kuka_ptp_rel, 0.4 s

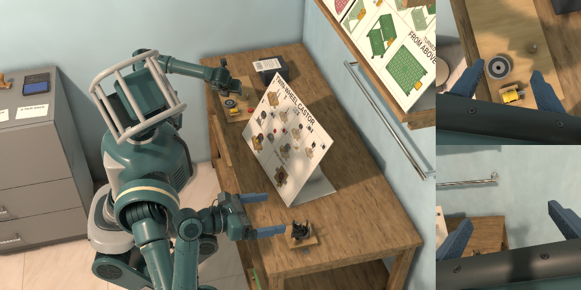R joints 28 59 37 138 -103 86 14, 381 -339 427, 95 25 -17, 27 -95 13, 110. L joints 94 108 -103 125 -134 86 95, 299 580 100, 17 58 -79, 96 -28 0, 68. Torso joints 257. Base. Camera 294 -1167 1436, -3 73 -68, 100 -1 -5

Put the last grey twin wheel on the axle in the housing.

R: PTP_REL {A1 -0.08, A2 -0.11, A3 0.09, A4 0.06, A5 -0.03, A6 0.04, A7 -0.05}
L: PTP_REL {A1 0.45, A2 0.22, A3 -6.61, A4 -4.35, A5 -3.45, A6 -6.02, A7 1.48}
